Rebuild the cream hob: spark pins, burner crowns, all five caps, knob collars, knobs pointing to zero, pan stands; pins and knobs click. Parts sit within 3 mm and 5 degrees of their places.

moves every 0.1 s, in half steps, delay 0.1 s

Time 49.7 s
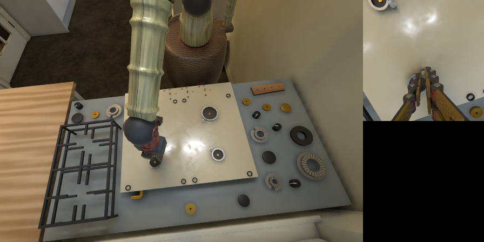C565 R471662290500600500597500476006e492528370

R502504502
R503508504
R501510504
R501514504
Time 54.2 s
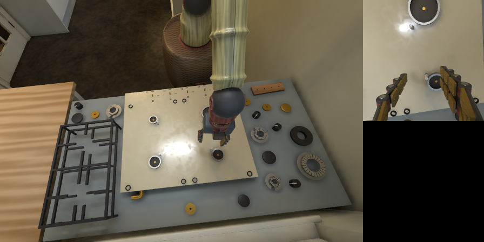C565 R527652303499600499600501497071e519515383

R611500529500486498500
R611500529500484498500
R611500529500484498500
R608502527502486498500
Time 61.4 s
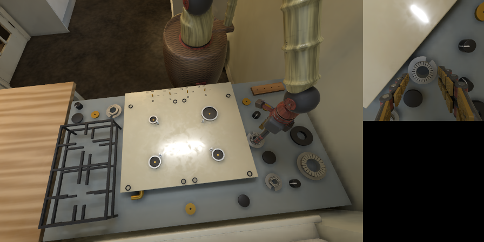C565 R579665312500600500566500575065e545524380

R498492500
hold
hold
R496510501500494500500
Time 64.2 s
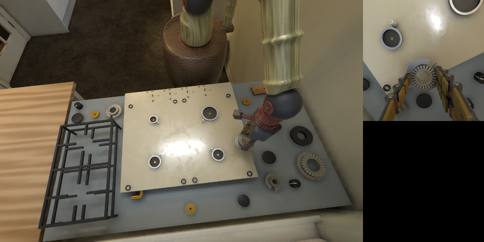C565 R557655302501600500531500595052e533519380

R402484463500472502500
R406490464498476500500
R417498468498480500500
R444512482500488502500
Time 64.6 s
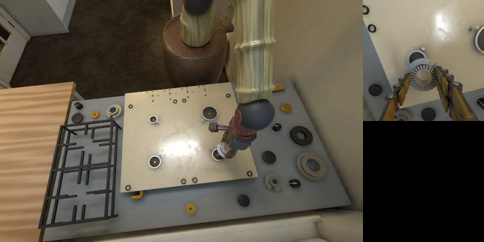C565 R538653294501600500512500599052e524520377

R474522492500494502500
R494516499
R500504502498500500500
hold
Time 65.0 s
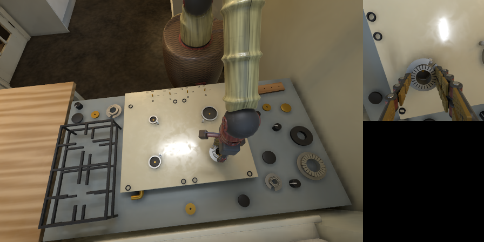C565 R532657292500600501508499600052e522522374

hold
R498504500
R500510500
R500516500
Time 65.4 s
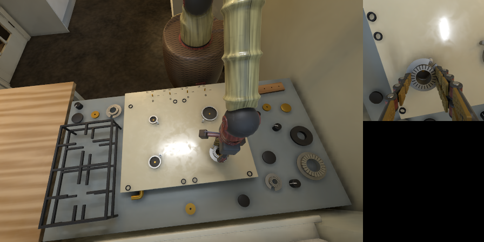C565 R532657292500600500508500600052e522522374

R500514502
R498510502
R498504502
R498502502
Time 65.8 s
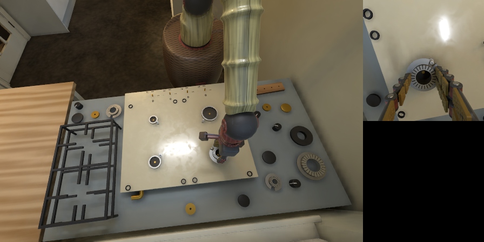C565 R533661291500600500508500600052e522524372

R498502502
R498502502
hold
hold
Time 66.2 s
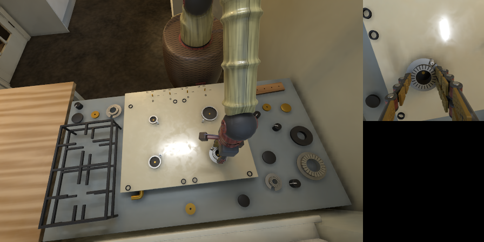C565 R533662291500600500508500600052e522525372

hold
R498500502
R498504502
R498504502
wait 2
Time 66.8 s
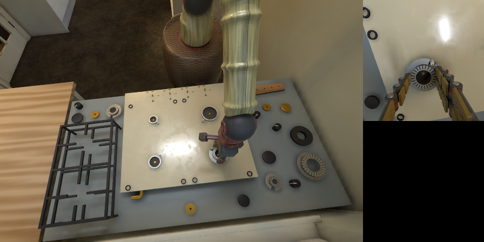C565 R533663291500600500508500600052e522525371

R498498502500500500514
hold
hold
hold
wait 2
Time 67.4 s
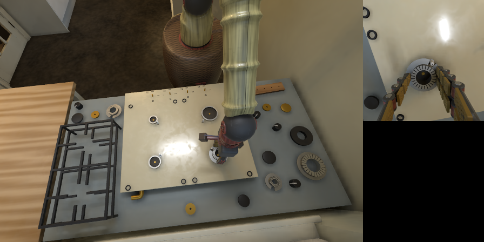C565 R533663291500600500508500600060e522525371

hold
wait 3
R498482502500500500493
R500464500
R513446494498508500500
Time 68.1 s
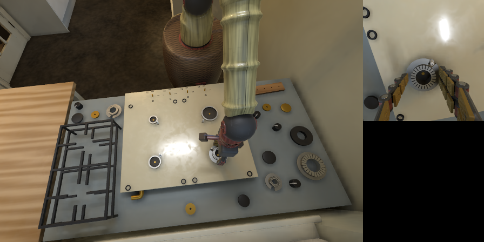C565 R533662292500600500508500600066e522525371

R532444486500516500500
R560460473500532500500
R582486461500546500500
R596502455500552500500
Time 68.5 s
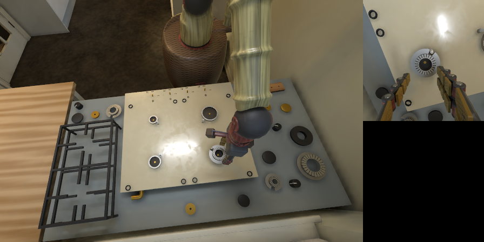C565 R539652289500600500520500598059e525522373

R598504454500554498500
R596502459500554498500
R594500459500554498500
R594500459498552498500
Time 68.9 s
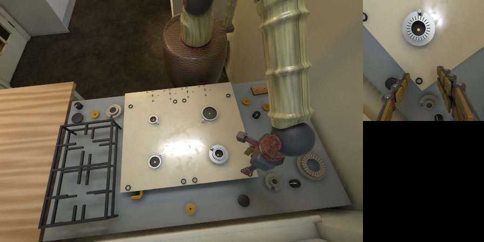C565 R559654279500600500555500584059e534530366

R592500457498552498500
R588500458498548498500
R580502461500542498500
R562500471500528498500
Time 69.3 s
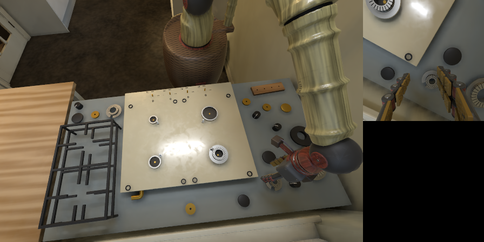C565 R579654270500600500581500559059e545540359

R543498480498514498500
R519496493
hold
R497496505500500498500
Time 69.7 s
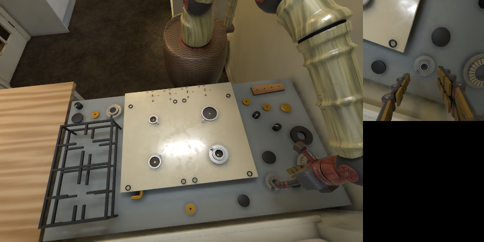C565 R589655265500600500588500547059e550547356

hold
R498500500500502500500
R498514500500510500500
R498528502500522500500
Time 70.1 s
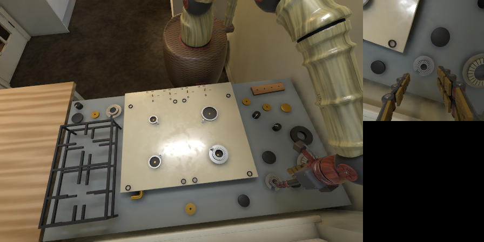C565 R589655265500600500588500547059e550547356

R499548504500538500500
R498558502500550500500
R497564505500546500500
R498556502500532498474
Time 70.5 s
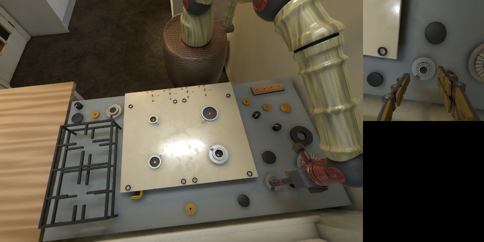C565 R589664265500600500597500524059e551552354

R498540502500516498500
R496526503
R496512503
hold
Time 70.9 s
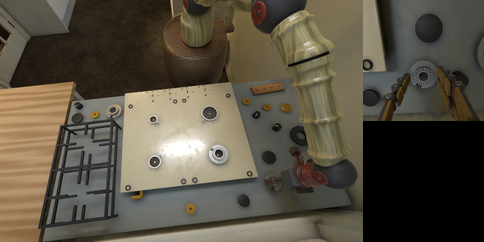C565 R589674265500600500600500509054e552557352

hold
hold
hold
hold
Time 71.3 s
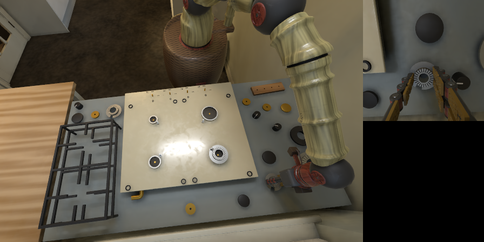C565 R589675265500600500600500509040e552557352

R496478503498500500490
R492456503
R478428512500498500500
R458418524502494500500
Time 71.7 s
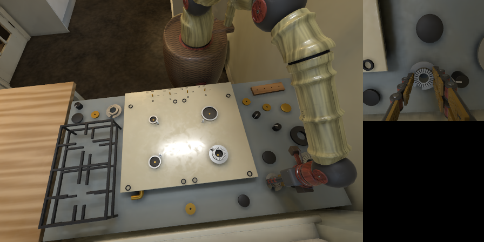C565 R589672265500600499600500509040e551555353

R433424536500486500500
R415440546500478500500
R402460554502472500500
R400470554502470502500
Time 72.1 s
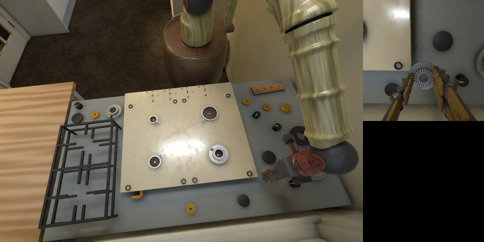C565 R577658272501600499598500518039e544539360

R398476555502470502500
R398476555500470502500
R398478555500470502500
R398480557502470502500
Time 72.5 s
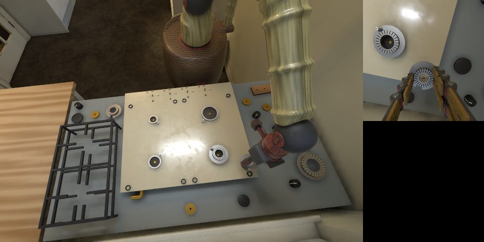C565 R557653283501600499592500539039e533527369

R398482555502470502500
R396488555502470500500
R396492555500470500500
R396494557500470502500
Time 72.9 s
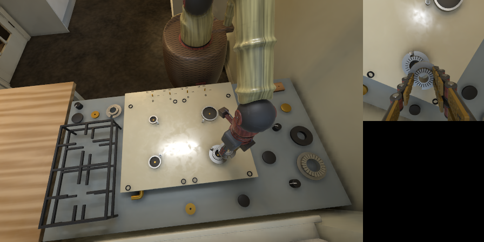C565 R536650294501600500582500557039e523519378

R396494555500470502500
R396496555500470502500
R396498555500470502500
R398496555500470502500
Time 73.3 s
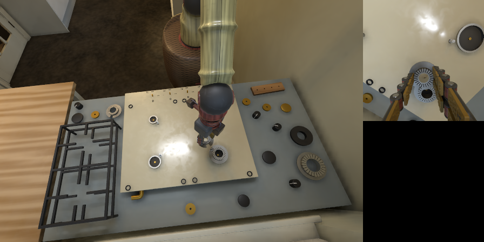C565 R515650305501600499568500573039e513513386

R398496557502470502500
R398498555500470502500
R398498555500470502500
R398496555500470502500
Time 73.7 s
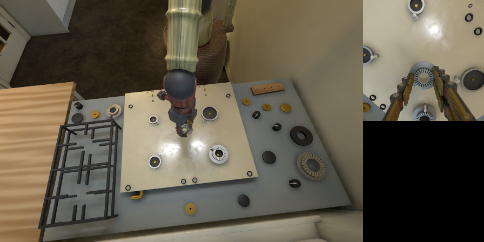C565 R494650316501600499551500586039e505510393

R398498555500470502500
R400502554500472502500
R404512554500478502500
R413520548501486504500
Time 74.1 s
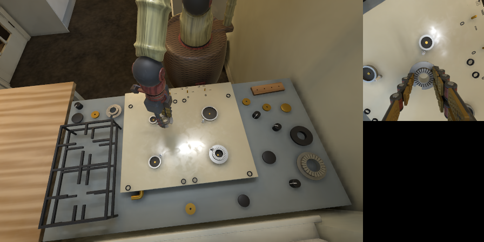C565 R473650327502600499531500595039e497509399

R439528533
R467528518500498502500
R489518508
hold
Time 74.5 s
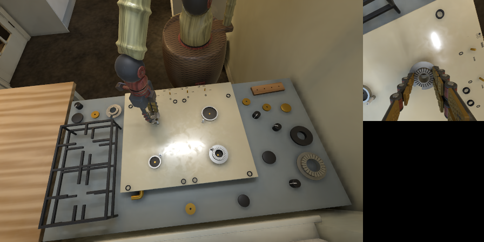C565 R460656334501600499525500597039e491511399

R500496502500500502500
hold
hold
hold
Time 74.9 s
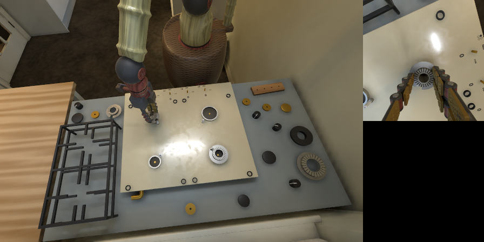C565 R460657334500600500525500597039e490511398

hold
R504496501
R506496501
hold
hold
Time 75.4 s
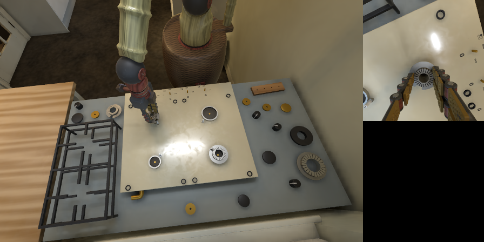C565 R460657334500600500525500597039e491511398

hold
R500504502
R500510502
R501514504
R500512502
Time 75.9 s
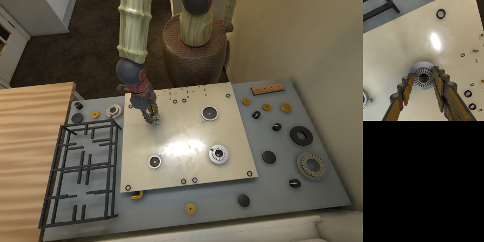C565 R460658334500600500525500597039e490512397

R503510504
R502506502
R503504504
R500502502
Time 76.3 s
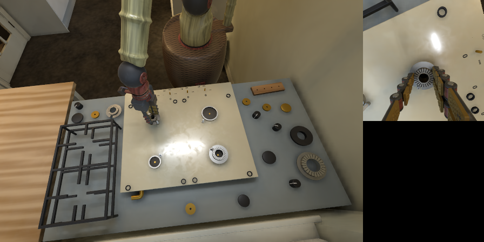C565 R460661334500600500525500597039e489513396

hold
hold
R503496504
Re500510500
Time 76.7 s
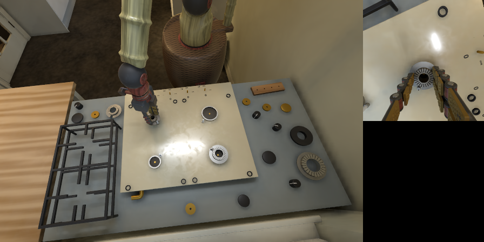C565 R460662334500600500525500597039e489514395

hold
hold
R502502502
R502506502
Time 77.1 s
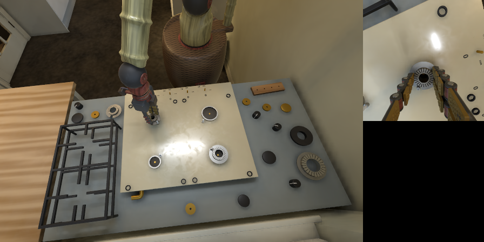C565 R460662334500600500525500597039e489514396

hold
R500498502
hold
hold
R500498502500500500514
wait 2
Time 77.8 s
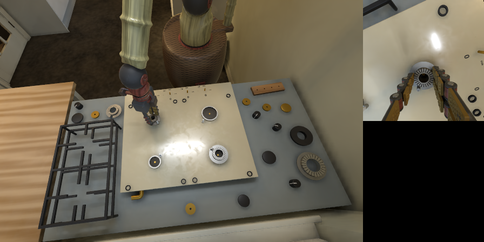C565 R460663334500600500525500597039e489514395

hold
hold
hold
hold
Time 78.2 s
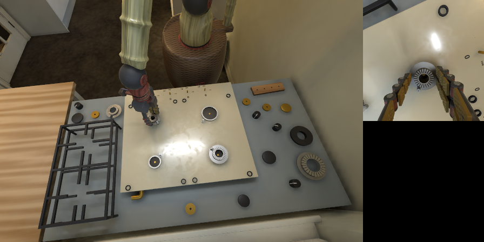C565 R460663334500600500525500597054e489515395

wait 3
R502482502500500500517
R500464502
R487446506500510500500
R468444516500522500500
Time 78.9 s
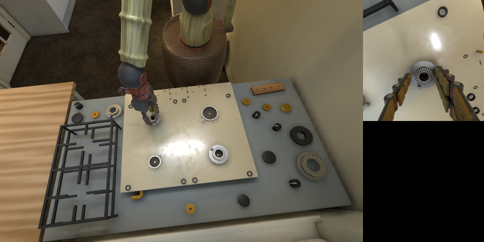C565 R460660334500600500525500597054e490513396

R441462523500542500500
R420486530500556500500
R408502533500564500500
R406502531500564500500
